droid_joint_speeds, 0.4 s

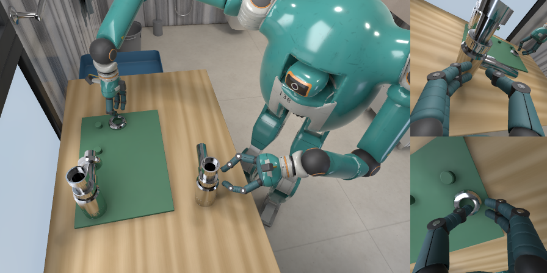R joints 82 98 -88 92 -78 61 -15, 431 -525 812, 0 0 -100, -91 -42 0, 22, tips 0 -20 145, 12 19 147, -12 19 147. L joints 29 9 -21 119 -144 59 -87, 462 -65 856, 50 -78 -39, -68 -63 38, 24, tips 0 21 146, 12 -20 147, -12 -20 147. Torso joints 432. Base. Camera 853 57 1508, -56 -30 -77, -55 83 7

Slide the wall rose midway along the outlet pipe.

[-0.08, -0.09, -0.02, -0.04, -0.03, -0.11, 0.03, 0.83, 0.000, 0.000, 0.000, 0.000, 0.000, 0.000, 0.000, 0.000, 0.000, 0.00, 0.00, 0.00, 0.00, 0.00, 0.00, 0.00, 0.81, 0.000, 0.000, 0.000, 0.000, 0.000, 0.000, 0.000, 0.000, 0.000, 0.000, 0.000, 0.000, 0.000]
